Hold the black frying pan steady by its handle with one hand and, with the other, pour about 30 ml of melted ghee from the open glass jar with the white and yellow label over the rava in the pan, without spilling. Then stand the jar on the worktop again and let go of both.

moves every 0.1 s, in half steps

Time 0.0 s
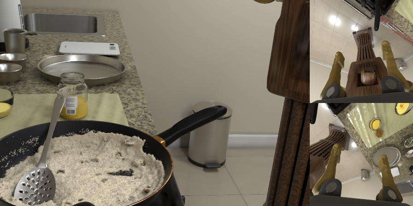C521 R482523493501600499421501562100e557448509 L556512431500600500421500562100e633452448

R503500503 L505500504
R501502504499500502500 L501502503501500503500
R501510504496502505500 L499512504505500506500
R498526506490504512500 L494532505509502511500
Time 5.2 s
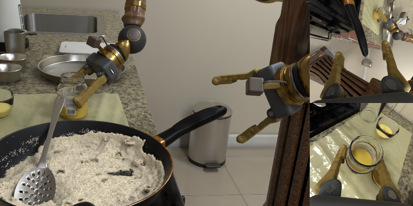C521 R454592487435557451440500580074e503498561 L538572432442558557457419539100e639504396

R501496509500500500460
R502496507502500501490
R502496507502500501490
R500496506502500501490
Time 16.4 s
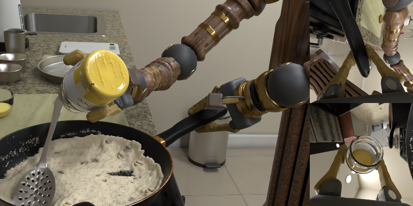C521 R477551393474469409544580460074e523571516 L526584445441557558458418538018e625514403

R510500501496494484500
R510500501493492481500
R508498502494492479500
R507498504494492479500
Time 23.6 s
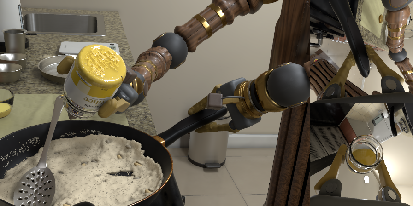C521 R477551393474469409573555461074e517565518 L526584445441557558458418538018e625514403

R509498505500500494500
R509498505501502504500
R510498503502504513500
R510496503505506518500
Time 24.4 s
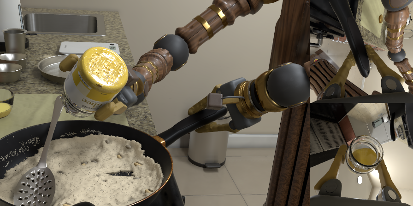C521 R478551393474469409562567460074e518566518 L526584445441557558458418538018e625514403

R509496505506508521500
R509496505504508520500
R509498505505506518500
R510498503504504514500
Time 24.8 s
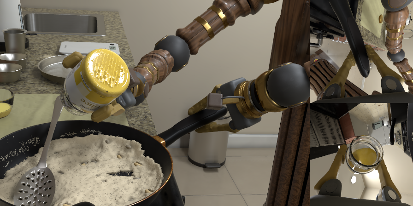C521 R478551393474469409552575460074e519567518 L526584445441557558458418538018e625514403

R507498504503502505500
R507496504500500494500
R509496505496496486500
R510496503494494479500
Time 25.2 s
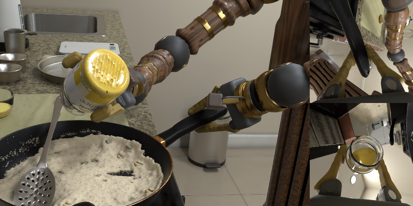C521 R478551393474469409554574460074e519567518 L526584445441557558458418538018e625514403

R509498505492492479500
R507498504493492477500
R507496504494492477500
R509496505494492477500
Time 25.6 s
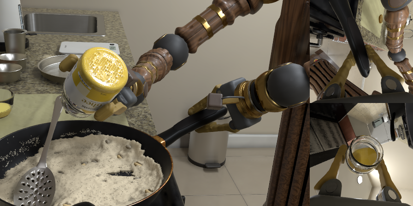C521 R477551393474469409564565460074e518566518 L526584445441557558458418538018e625514403

R509496505494492477500
R509496505494494477500
R509496505494494479500
R510498503495496484500
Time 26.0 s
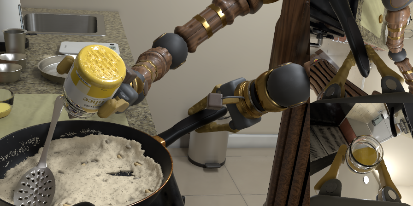C521 R478551393474469408573556461074e517565518 L526584445441557558458418538018e625514403

R510498503497498491500
R509496505499500502500
R509496505503504509500
R509498505505506516500
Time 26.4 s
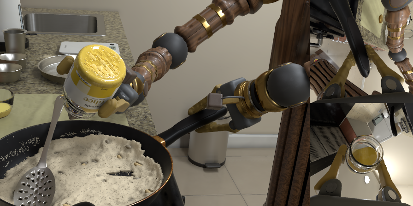C521 R477551393474469409572557460074e517565518 L526584445441557558458418538018e625514403

R509498505507508519500
R510498503506508521500
R509496505506508521500
R510496503506506521500
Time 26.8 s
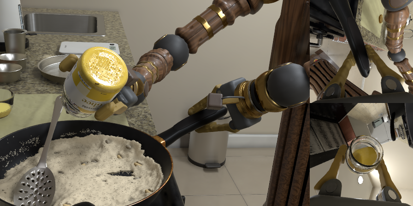C521 R478551393474469409563567459074e518566518 L526584445441557558458418538018e625514403

R509496505506506521500
R509496505506506521500
R509496505505508518500
R509498505504506516500
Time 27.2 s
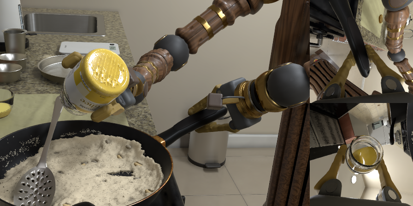C521 R478551393474469408552575460074e518566518 L526584445441557558458418538018e625514403

R510498503502504507500
R507498504499500497500
R507498504497496489500
R509496505495494482500
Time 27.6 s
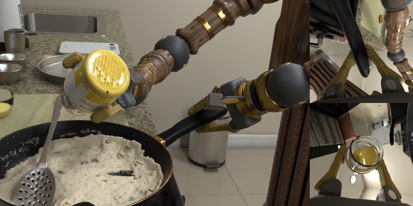C521 R478551393474469409553575460074e519567518 L526584445441557558458418538018e625514403

R509496505494494479500
R509496505494492477500
R509498505494492477500
R507496504494492477500
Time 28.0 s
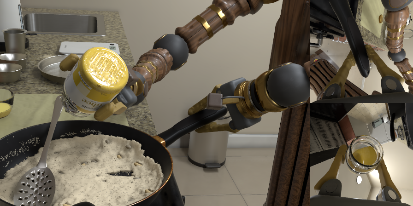C521 R478551393474469408563566460074e518566518 L526584445441557558458418538018e625514403

R510496503493494477500
R510496503493494477500
R510496503493494477500
R509496505494492479500
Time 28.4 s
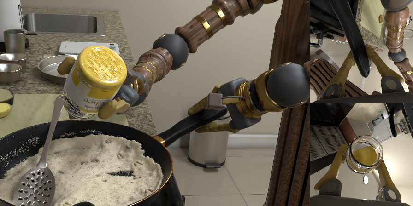C521 R478551393474469409573556460074e518566518 L526584445441557558458418538018e625514403

R509496505495494484500
R509498505497496489500
R509498505
hold
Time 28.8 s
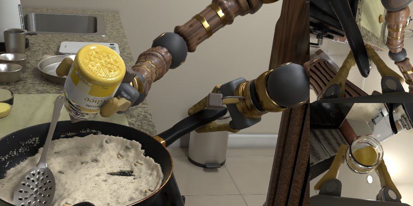C521 R478551393474469409577551461074e517565518 L526584445441557558458418538018e625514403

hold
hold
hold
hold
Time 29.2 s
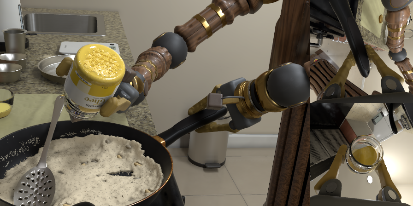C521 R478551393474469409577551461074e517565518 L526584445441557558458418538018e625514403

hold
hold
hold
hold
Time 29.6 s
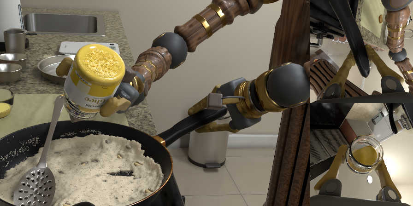C521 R478551393474469409577551461074e517565518 L526584445441557558458418538018e625514403

hold
hold
R509496505500500500500
R509496505499502504500
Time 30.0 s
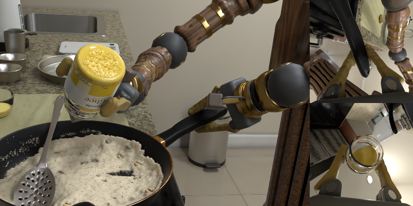C521 R478551393474469409577551461074e517565518 L526584445441557558458418538018e625514403

R508492507500504508500
R508492507500506515500
R508488507501506517500
R510490507502508520500
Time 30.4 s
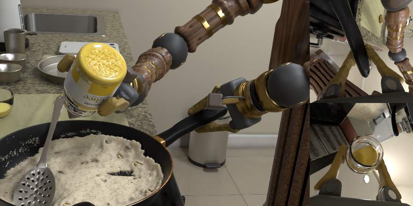C521 R478550393474467409571558459074e517565518 L526584445441557558458418538018e625514403

R510488507502508520500
R510490507500508519500
R509488505
R509490505496502505500
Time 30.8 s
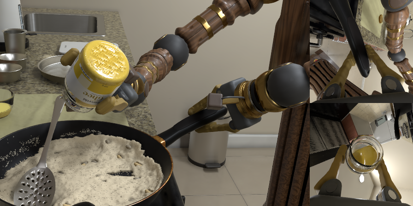C521 R478549394474465410563564457074e518566518 L526584445441557558458418538018e625514403

R509492505495498494500
R507496504496494486500
R506496506495492482500
R506496506494492479500
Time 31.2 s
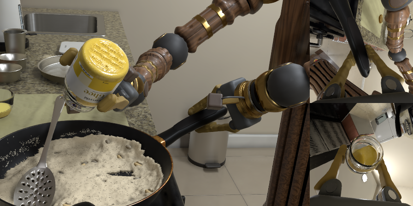C521 R478548394475464410568559457074e517565518 L526584445441557558458418538018e625514403

R507496504494492477500
R509498505494492477500
R507498504494492477500
R509498505494492479500
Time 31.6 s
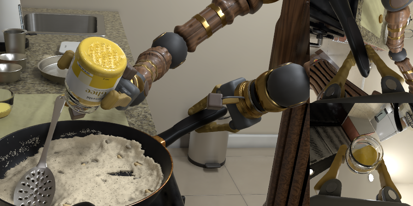C521 R478548394475464410577549459074e517565518 L526584445441557558458418538018e625514403

R507496504494492479500
R507496504494492479500
R507496504495494484500
hold
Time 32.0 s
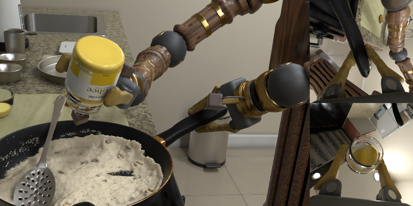C521 R478548394475464410583539461074e516564518 L526584445441557558458418538018e625514403

R507496504500500500500
R507496504503504509500
R506496506505508516500
R508498507507508519500
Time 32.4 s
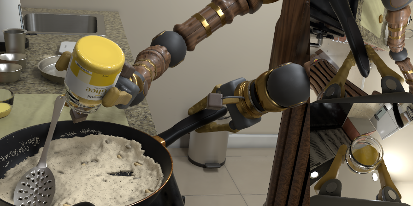C521 R478548394475464410580544460074e516564518 L526584445441557558458418538018e625514403

R509498505506508521500
R509498505504508520500
R507496504504510520500
R507496504505510518500
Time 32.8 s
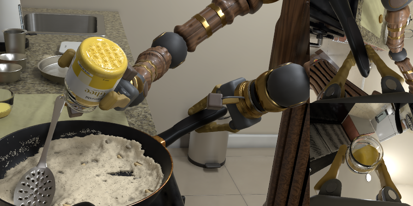C521 R478548394475464410572555457074e517565518 L526584445441557558458418538018e625514403

R507498504507508519500
R510498503507508519500
R509498505505506516500
hold
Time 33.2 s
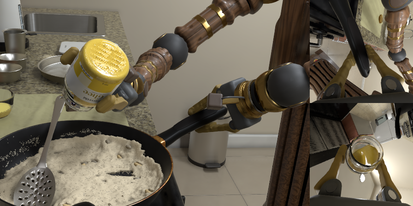C521 R478548394475464410563564457074e517565518 L526584445441557558458418538018e625514403

R507496504498500499500
R507496504497498491500
R507496504495494484500
R509496505494492479500
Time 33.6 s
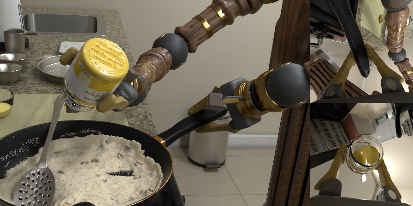C521 R478548394475464410567560457074e517565518 L526584445441557558458418538018e625514403

R509496505494492479500
R507496504494492479500
R507498504494492477500
R507498504494492477500
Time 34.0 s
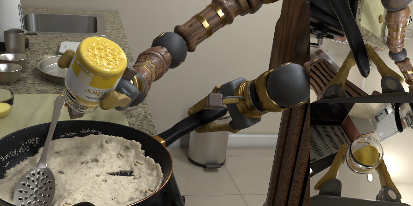C521 R478548394475464410576550458074e517565518 L526584445441557558458418538018e625514403

R507498504494492477500
R509496505494492479500
R507496504495492482500
R509496505496494486500
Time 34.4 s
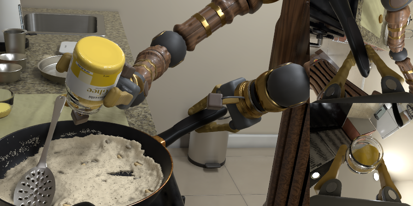C521 R478548394475464410583540461074e516564518 L526584445441557558458418538018e625514403

R507496504499498496500
R507496504501504504500
R507496504505506512500
R509498505505508516500
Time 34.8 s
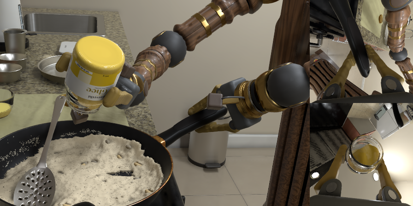C521 R478548394475464410581543460074e516564518 L526584445441557558458418538018e625514403

R509498505505508518500
R509498505504508520500
R507496504504508520500
R507496504506508521500
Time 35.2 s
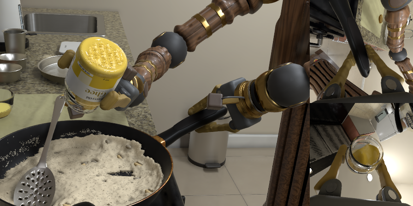C521 R478548394475463410573553458074e517564518 L526584445441557558458418538018e625514403

R507496504507510519500
R509498505507510519500
R509498505505508518500
R509498505504506514500
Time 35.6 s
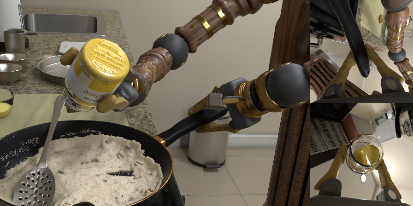C521 R478548394475464410564563457074e518566518 L526584445441557558458418538018e625514403

hold
R507496504499500496500
R507496504495496488500
R507496504495492482500
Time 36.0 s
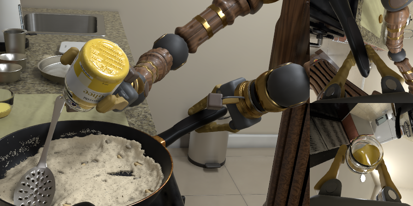C521 R478548394474464410565562456074e518566518 L526584445441557558458418538018e625514403

R507496504494492479500
R507496504494492477500
R509498505494492477500
R509498505494492479500
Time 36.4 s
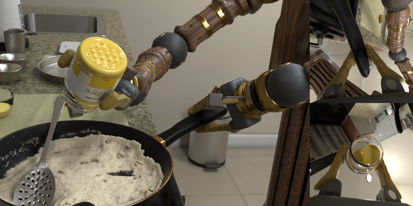C521 R478548394474464410575552458074e517565518 L526584445441557558458418538018e625514403

R509498505494492479500
R507496504494492479500
R507496504494492477500
R506496506494492479500
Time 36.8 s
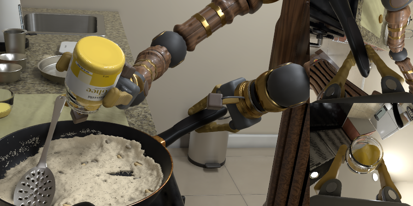C521 R478548394475464410582541460074e516564518 L526584445441557558458418538018e625514403

R508496507495494484500
R509496505495496488500
R507496504498498493500
hold
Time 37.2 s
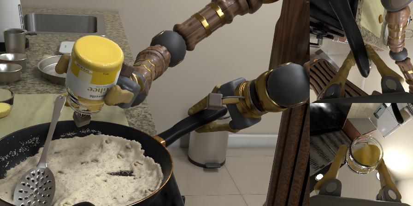C521 R478548394475464410585535462074e516564519 L526584445441557558458418538018e625514403

hold
hold
R509498505
hold
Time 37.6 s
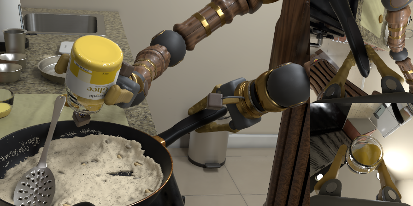C521 R478548394475464410585535462074e516564519 L526584445441557558458418538018e625514403

hold
hold
hold
hold
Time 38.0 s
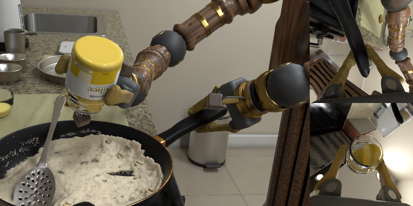C521 R478548394475464410585535462074e516564519 L526584445441557558458418538018e625514403

hold
R507496504501500503500
R507496504503502505500
R507496504505506512500
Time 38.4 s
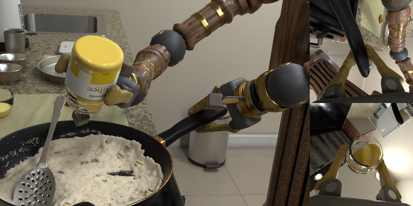C521 R478548394475464410584537462074e516563519 L526584445441557558458418538018e625514403

R509498505505508518500
R509498505506510523500
R507496504507510525500
R507496504507512525500
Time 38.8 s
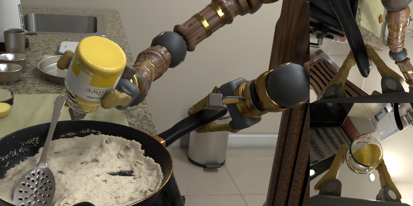C521 R478548394475464410576550459074e516564518 L526584445441557558458418538018e625514403

R507498504509512526500
R509498505508512528500
R509496505507510525500
R509498505506508523500
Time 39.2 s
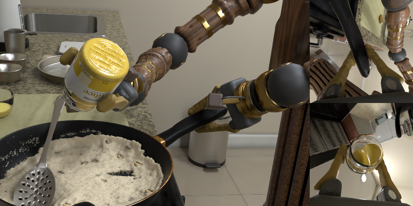C521 R478548394475464410565563457074e517565518 L526584445441557558458418538018e625514403

R507498504504506516500
R507498504501502504500
R507496504498498493500
R509496505496496484500
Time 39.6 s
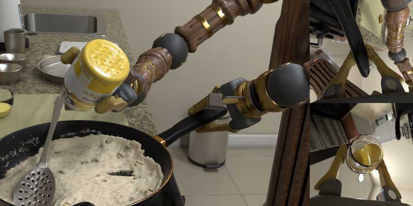C521 R478548394475464410562565456074e517565518 L526584445441557558458418538018e625514403

R509496505496494480500
R507496504494492479500
R507496504492492479500
R507496504494492479500
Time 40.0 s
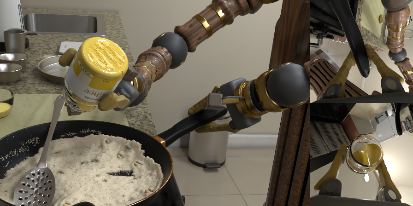C521 R478548394475464410571556457074e517565518 L526584445441557558458418538018e625514403

R507498504494492477500
R507496504494492477500
R507496504494492477500
R508496507495492482500
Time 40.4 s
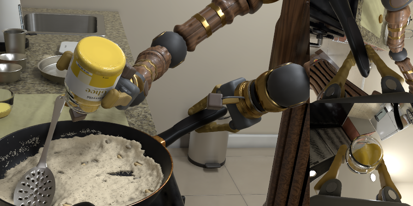C521 R478548394474464410579545459074e517564518 L526584445441557558458418538018e625514403

R509496505496494486500
R509498505497498495500
R507496504501502504500
R507498504505506512500
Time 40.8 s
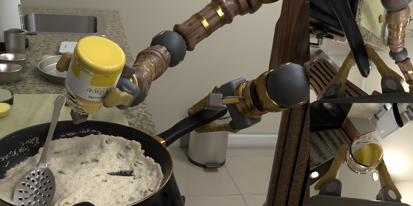C521 R478548394475464410581543460074e516564518 L526584445441557558458418538018e625514403

R507496504505508516500
R509498505507508519500
R509498505506508521500
R509498505506508521500
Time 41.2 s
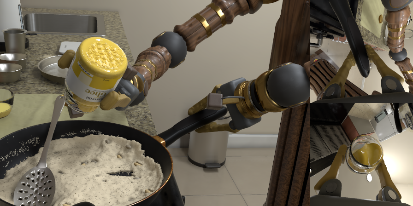C521 R478548394475464410573554458074e517564518 L526584445441557558458418538018e625514403

R507496504504510520500
R507496504504510520500
R507496504505510518500
R509498505505508516500
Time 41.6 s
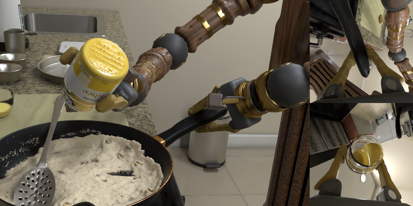C521 R478548394474464410564563456074e517565518 L526584445441557558458418538018e625514403

R509498505504506514500
R509496505501502504500
R507496504499498496500
R507496504496494486500
